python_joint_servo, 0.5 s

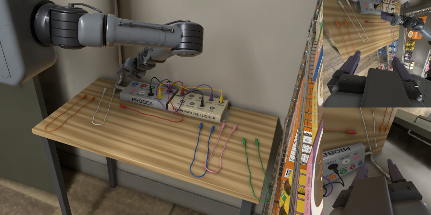R joints 75 60 -109 108 -13 4 -66, 494 -143 181, 34 71 -62, -39 70 59, 59. L joints 37 64 -23 136 -74 18 138, 350 145 372, 3 -73 -68, -32 -65 69, 94. Torso joints 567. Base. Camera -647 -811 844, 77 33 -54, 39 -92 0
right.servo_j([1.310, 1.049, -1.904, 1.892, -0.231, 0.070, -1.152])
right.gripper.move(0.059)
left.servo_j([0.653, 1.110, -0.410, 2.366, -1.287, 0.313, 2.404])
left.gripper.move(0.094)
torso.move(0.567)
base.move(0.000, 0.000, 0.000)

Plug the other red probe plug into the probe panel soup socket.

right.servo_j([1.188, 0.836, -2.087, 1.540, 0.061, 0.407, -2.028])
right.gripper.move(0.064)
left.servo_j([0.652, 1.111, -0.410, 2.366, -1.286, 0.313, 2.404])
